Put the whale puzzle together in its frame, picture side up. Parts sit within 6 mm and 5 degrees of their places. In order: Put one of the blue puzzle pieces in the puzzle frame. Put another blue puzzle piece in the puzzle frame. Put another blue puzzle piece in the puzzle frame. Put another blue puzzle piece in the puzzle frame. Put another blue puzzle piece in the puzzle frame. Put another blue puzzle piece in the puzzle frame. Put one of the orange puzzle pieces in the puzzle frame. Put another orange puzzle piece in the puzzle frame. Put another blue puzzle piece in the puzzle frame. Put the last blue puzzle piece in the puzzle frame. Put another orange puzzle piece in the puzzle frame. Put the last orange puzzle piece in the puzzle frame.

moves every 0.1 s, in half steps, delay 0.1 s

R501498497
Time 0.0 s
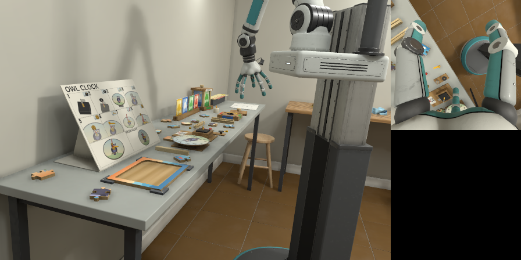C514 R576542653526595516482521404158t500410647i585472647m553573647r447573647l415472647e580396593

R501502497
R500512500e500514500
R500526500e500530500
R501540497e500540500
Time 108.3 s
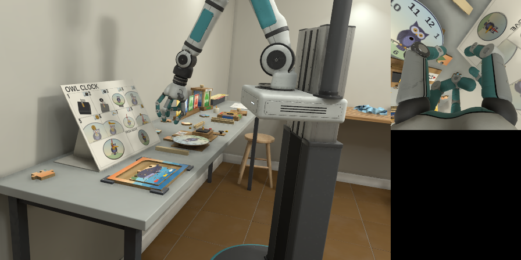C514 R476569586478597508436479574064t500457647i538487647m523531647r477532647l520507593e539423563

R501540561482572484500
R500548548483572481500
R500550535485572482500
R502544523490572487500
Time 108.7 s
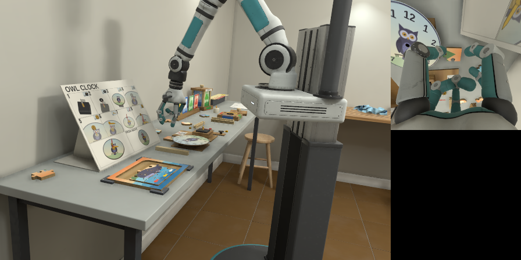C514 R477580599496600502489498599064t500457647i538487647m523531647r477532647l520507593e528432572

R502538514494570492500
R503528507498560496500
R501520502499546498500
R502512499500526500500
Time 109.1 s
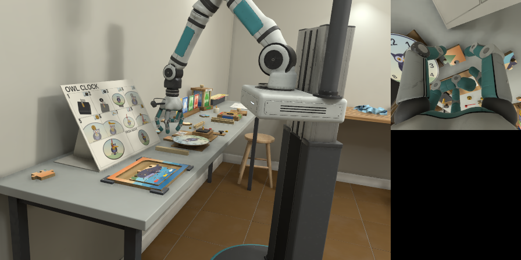C514 R477587601500600500533500594064t500457647i538487647m523531647r477532647l520507593e523437576

R502508499
R502504499
R502502499
hold
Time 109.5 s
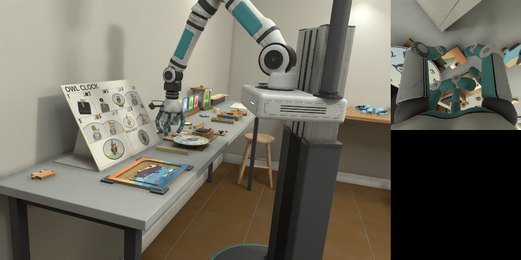C514 R477589601500600500537500593064t500457647i538487647m523531647r477532647l520507593e522438577

hold
hold
hold
hold
hold
R502498499
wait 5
R502508499500504500500
R504518500500506500500
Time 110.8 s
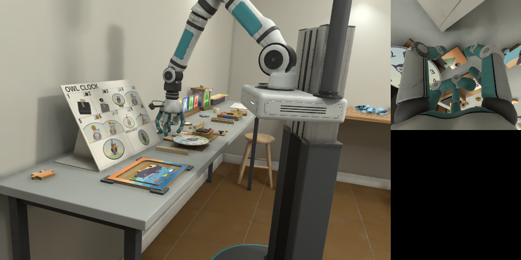C514 R477589601500600500537500593064t500457647i538487647m523531647r477532647l520507593e522438577

R504524500
R503522501
R502516499
R502510499
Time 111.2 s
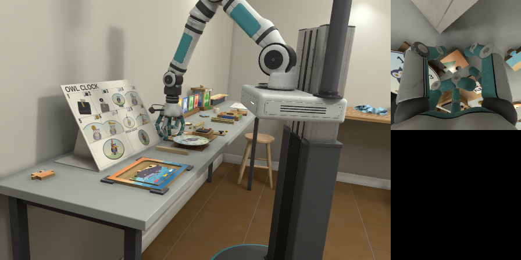C514 R478594601500600500539500592064t500457647i538487647m523531647r477532647l520507593e519441578

R502506499
hold
hold
Rt500501501m499499500r499501500
Rr501499500
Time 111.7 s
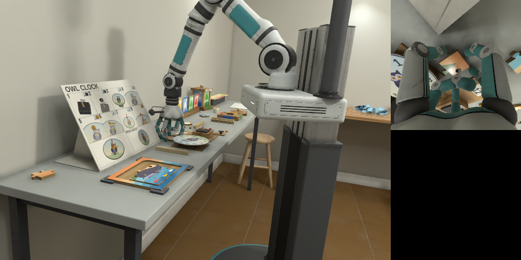C514 R478595601500600500539500592064t500458647i538487647m522531647r477532647l520507593e519442579

Rt500502501
Rm499499500
hold
Rt500502500m499499500
Rt500503500
Rm499499500
Rt500502500
Rm499499500
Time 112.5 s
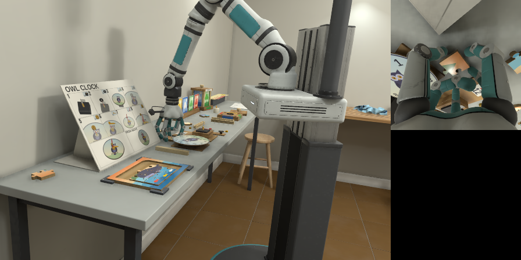C514 R477595601500600499539501592059t500460648i538487647m520528647r478531647l520507593e519442579

hold
Rm499499500
Rm499498500
hold
Rm499498500
Rm498498500
hold
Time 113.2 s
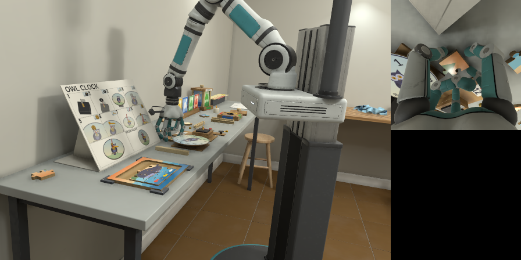C514 R477595601500600499539500592057t500460648i538487647m519526647r478531647l520507593e519442579

Rm498498500
Rm499498500
Rt500506499m500499500r502498501
Rt500508499
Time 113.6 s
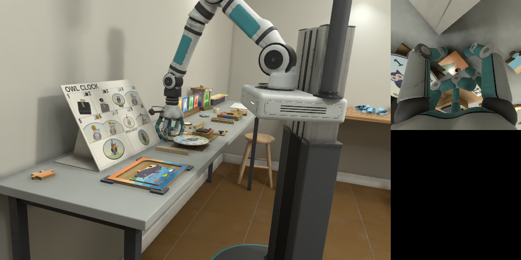C514 R477595601500600499539500592055t500461648i538487647m518524647r478530647l520507593e519442579

Rt500508498r502497500
Rt500508498r502497500
Rt500509498
hold
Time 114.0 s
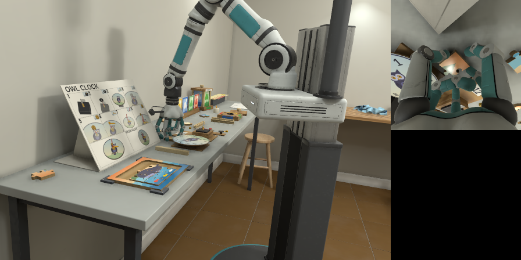C514 R478595601501600500539500592051t500468647i538487647m518526647r479529648l520507593e519442579

Rt500508498m499497499
Rt500509497m499495499
Rm499494498
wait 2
R503492501
R503482501
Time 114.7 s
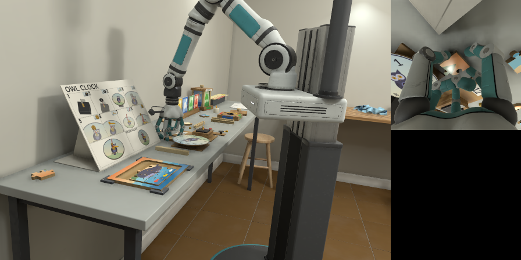C514 R478595601501600500539500592050t500469647i538487647m518527647r479530648l520507593e519441578

R503470501t500500499m500497499
R502460499m499495499
R500454496502500504500t500501498m500495499
R500448489504500509500t500503498m500495499
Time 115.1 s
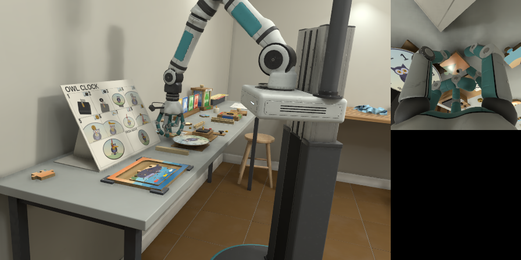C514 R478588601500600500539500592051t500467647i538487647m519526647r480529648l520507593e524436576

R498434470507500515500t500506497m499495499
R493424451508500518500t500508497
R488432426507500521500
R484450406504500524500
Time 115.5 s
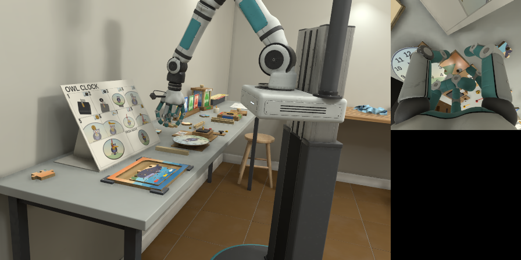C514 R476574593488599505539500592050t500468646i538487647m519525647r480529648l520507593e535425565

R482470396501500522500
R483486394497500517500
R480496393493498510500
R479498391492498506500
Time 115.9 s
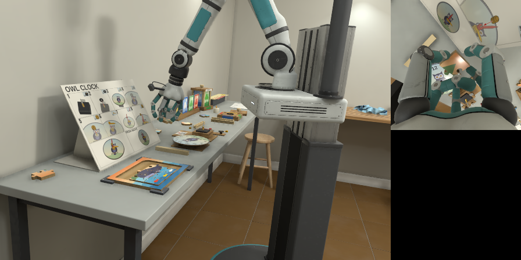C514 R471568570474596506539505592050t500468646i538487647m519525647r480530648l520507593e540421554

R479498391491500504500
R479498391492500501500
R479500391491498500500
R479500391489498500500
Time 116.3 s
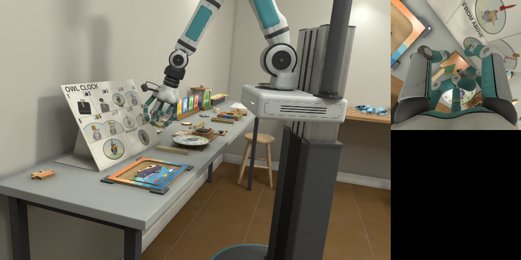C514 R466568547472596501538510592050t500468646i538487647m519525647r480530648l520507593e538422546

R480498393490498502500
R480498393490498502500
R478498394491500500500
R478500394492500497500
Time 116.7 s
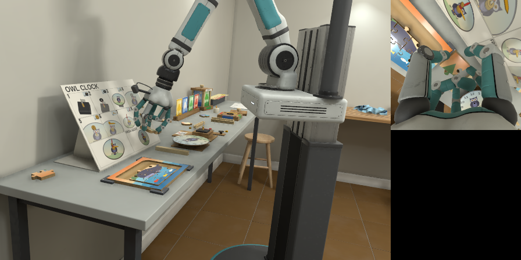C514 R462568523471596494537516591050t500468646i538487647m519525647r480530648l520507593e535424538

R477500392494498492500
R477502392497498484500
R478514394502500479500
R479528400506500475500
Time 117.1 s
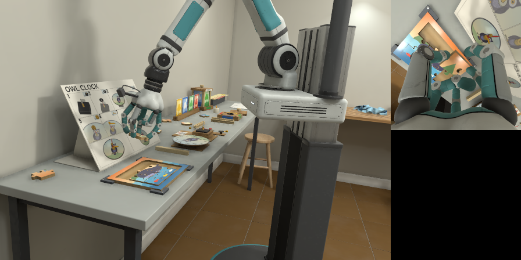C514 R456570496482598493539514591050t500468646i538487647m519525647r480530648l520507593e528430527

R483544418506500475500
R486558436506500480500
R493560459507500486500
R496556476505500491500
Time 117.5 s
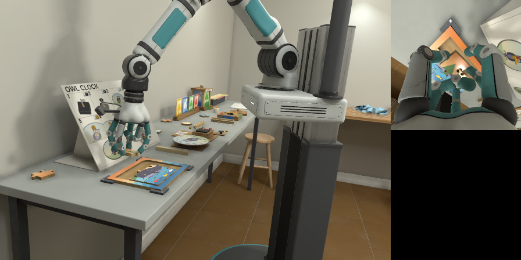C514 R453580482497600498540503592050t500468646i538487647m519525647r480530648l520507593e516445515

R498542490500500496500
R501530497
R502518499
R503510501
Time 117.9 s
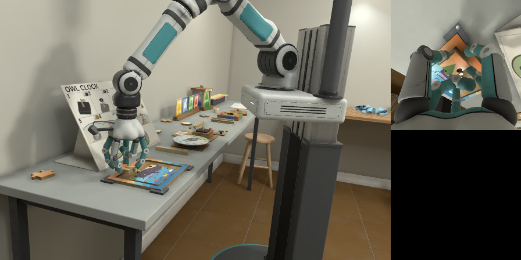C514 R453589480500600500540500592050t500468646i538487647m519525647r480530648l520507593e513451513

R501504502
hold
hold
hold
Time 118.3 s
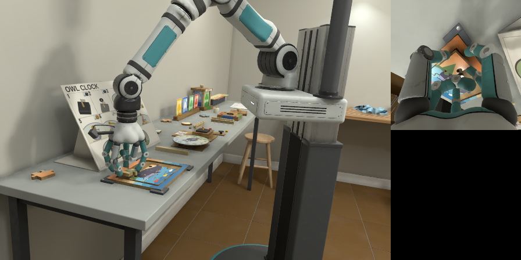C514 R453590479500600500540500592050t500468646i538487647m519525647r480530648l520507593e512451513

hold
hold
hold
hold
hold
hold
R502498504
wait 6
R503500501500506500500
R503502501500510500500
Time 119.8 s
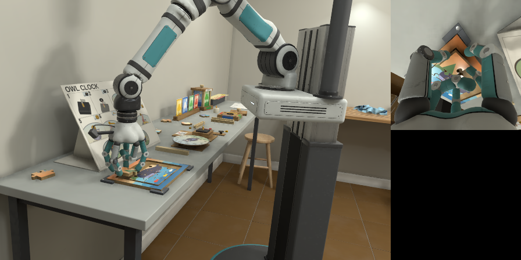C514 R453590480500600500542500591050t500468646i538487647m519525647r480530648l520507593e512451513

R503502501
R503502501
hold
R501500502
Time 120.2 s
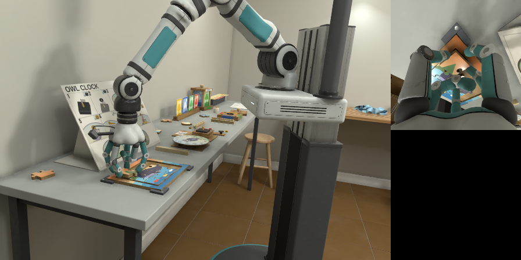C514 R453591480500600500544500590050t500468646i538487647m519525647r480530648l520507593e512452512

Rt500503501m498499499
Rm497499498
Rt500503501m497498498
Rt500505499m497497498
